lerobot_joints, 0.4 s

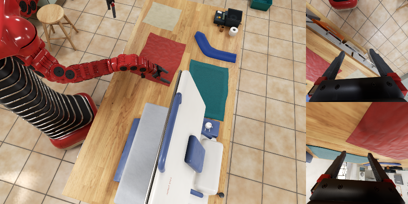R joints 52 15 -25 14 -35 -21 -2, 772 -421 935, 65 -28 -70, 40 92 0, 70. L joints 52 35 -34 3 15 -36 19, 655 168 1058, 0 0 -100, 0 100 0, 80. Torso joints 722. Camera 292 -1001 2096, 24 36 -90, 87 -49 3
{"right_j1.pos": 52.0, "right_j2.pos": 14.5, "right_j3.pos": -25.3, "right_j4.pos": 14.0, "right_j5.pos": -34.7, "right_j6.pos": -21.0, "right_j7.pos": -1.7, "right_grip.pos": 87, "left_j1.pos": 52.3, "left_j2.pos": 35.1, "left_j3.pos": -33.7, "left_j4.pos": 3.3, "left_j5.pos": 14.8, "left_j6.pos": -36.2, "left_j7.pos": 19.2, "left_grip.pos": 100, "t1.pos": 722.3}

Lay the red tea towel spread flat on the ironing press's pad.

{"right_j1.pos": 52.1, "right_j2.pos": 14.5, "right_j3.pos": -23.2, "right_j4.pos": 12.0, "right_j5.pos": -32.8, "right_j6.pos": -18.4, "right_j7.pos": 0.9, "right_grip.pos": 87, "left_j1.pos": 52.4, "left_j2.pos": 35.1, "left_j3.pos": -33.8, "left_j4.pos": 3.3, "left_j5.pos": 14.8, "left_j6.pos": -36.2, "left_j7.pos": 19.2, "left_grip.pos": 100, "t1.pos": 722.3}
